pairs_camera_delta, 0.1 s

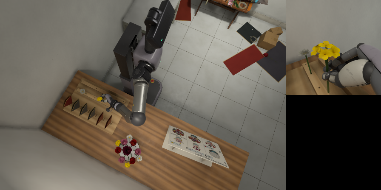R -330 35 1293, -85 18 49, -16 -98 9, 0, tips 13 35 105, 19 46 106, 3 45 105, -11 40 102. Base. Camera 1427, 1 -23 -97

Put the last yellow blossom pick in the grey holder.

position x=+43 y=+3 z=-44 rotation rx=+0.0 ry=-0.1 rz=+0.1 thumb thumb_x=+3 thumb_y=+10 thumb_z=-4 index index_x=-1 index_y=-7 index_z=-2 middle middle_x=+0 middle_y=-3 middle_z=-2 ring ring_x=+0 ring_y=+0 ring_z=+0 | base forward=+0 left=+0 turn_left=+0.0
